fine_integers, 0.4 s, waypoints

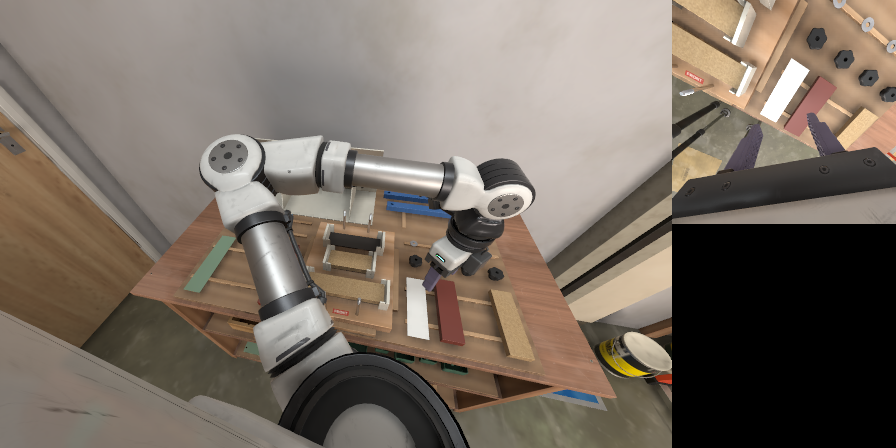R 548 -103 179, -1 1 -100, 78 -63 -1, 63. Base. Camera 246 25 590, 66 22 -72, 32 -95 0
54768,-10274,17861,-28216,-13553,14,6257,0,0,0

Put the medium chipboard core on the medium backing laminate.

56524,-23584,13516,-30734,-6416,40,6257,3,1,0
